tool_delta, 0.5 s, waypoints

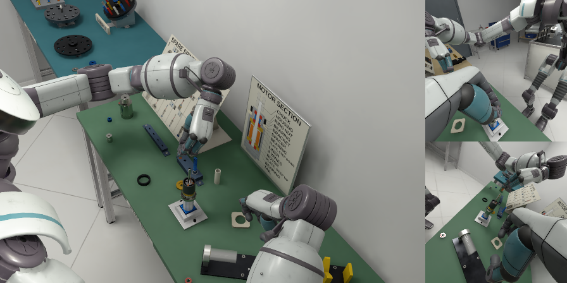R 178 924 612, 0 100 0, -50 0 87, 27, tips 24 25 133, 25 91 135, 9 54 93. L -32 892 857, -43 90 -9, -16 2 99, 0, tips 21 -47 153, 25 -65 155, 9 -56 79. Base. Camera 1143, 5 70 71, 100 -7 0

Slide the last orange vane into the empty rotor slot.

R500500500500500500501t500500500i500500501m500500500 L472457535492500518500t501492497i501507498m500500500 B500500500
